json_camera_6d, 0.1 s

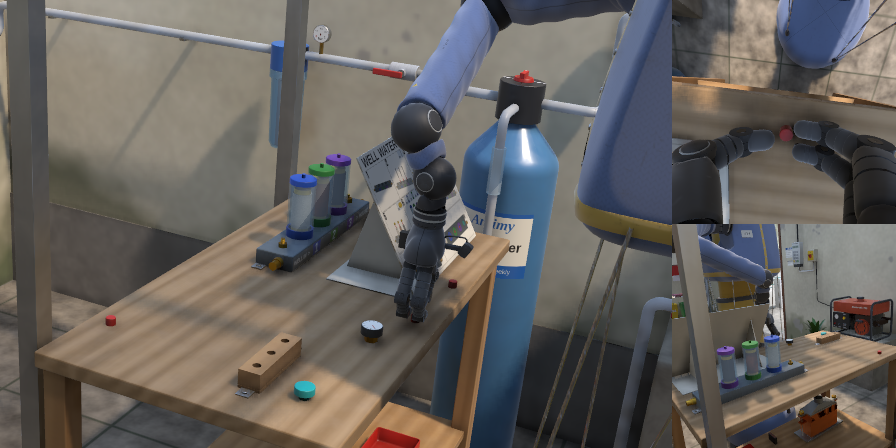R 151 165 1834, -9 93 35, -35 30 -89, 21, tips 0 -23 158, 15 21 160, -15 21 160. Base. Camera 798, 8 -93 -35
{"arm": {"position": [0.151, 0.165, 1.834], "rotation": [0.933, 0.201, -0.298, -0.348, 0.297, -0.890], "gripper": 0.021, "thumb": [0.000, -0.023, 0.158], "index": [0.015, 0.021, 0.160], "middle": [-0.015, 0.021, 0.160]}, "base": [0.000, 0.000, 0.000]}

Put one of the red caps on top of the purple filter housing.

{"arm": {"position": [0.149, 0.178, 1.839], "rotation": [0.934, 0.200, -0.297, -0.347, 0.299, -0.889], "gripper": 0.017, "thumb": [0.000, -0.019, 0.158], "index": [0.015, 0.017, 0.160], "middle": [-0.015, 0.017, 0.160]}, "base": [0.000, 0.000, 0.000]}
